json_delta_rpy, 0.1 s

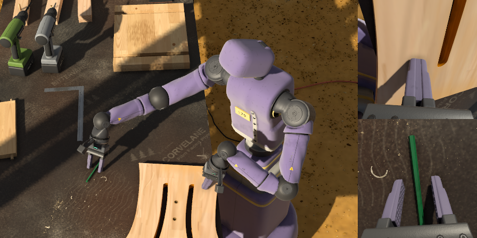R 524 -355 715, 46 15 -87, 30 -95 0, 34. L 338 3 736, 32 -21 -92, 53 -77 36, 0. Camera 1301 747 2361, -51 -46 -73, -66 75 0

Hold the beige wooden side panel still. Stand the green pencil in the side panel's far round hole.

{"right": {"grip": 0.00}}
